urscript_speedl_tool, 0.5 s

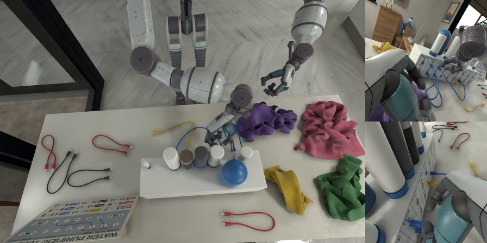R 132 852 279, 18 79 -58, -98 20 -3, 11, tips 21 36 133, 26 79 136, 9 55 83. L 358 811 560, -86 49 -15, -9 14 99, 12, tips 24 -35 133, 26 -81 135, 8 -55 93. Base. Camera 970, -5 90 43, 100 5 0

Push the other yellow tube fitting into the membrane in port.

speedl(in_tool([-0.033, 0.082, -0.101, 0.16, 0.07, -0.45]), a=5) # right
rq_move(230) # right
set_thumb([0.002, 0.005, -0.001]) # right
set_index([0.000, 0.000, 0.000]) # right
set_middle([-0.001, 0.000, 0.011]) # right
speedl(in_tool([0.045, -0.026, 0.152, 0.01, -0.08, -0.05]), a=5) # left
rq_move(229) # left
set_thumb([0.000, 0.000, 0.000]) # left
set_index([0.000, 0.000, 0.000]) # left
set_middle([0.000, 0.000, 0.000]) # left
set_base([0.000, 0.000, 0.000])
